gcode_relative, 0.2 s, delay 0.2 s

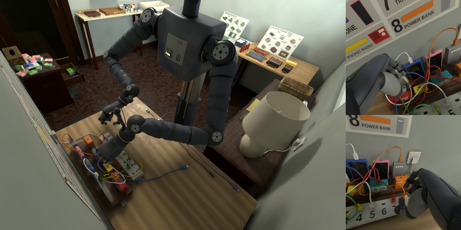R 480 -74 151, 38 31 -87, 81 -56 16, 15, tips 18 25 106, 17 68 108, 6 44 74, -10 40 66, -21 39 60. L 592 93 192, 8 -25 -97, -100 1 -8, 11, tips 15 -28 124, 15 -65 126, 6 -43 74, -10 -40 66, -21 -39 60. Base. Camera 708 497 856, -56 -42 -72, -69 71 12

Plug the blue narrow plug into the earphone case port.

T1 G91 G1 X0.0 Y0.0 Z0.0 A0.0 B0.0 C0.0 S15.9
T2 G91 G1 X12.1 Y-1.8 Z-8.7 A3.4 B-6.1 C-2.3 S7.2
T2 M100 (index) -0.5 -2.2 0.5
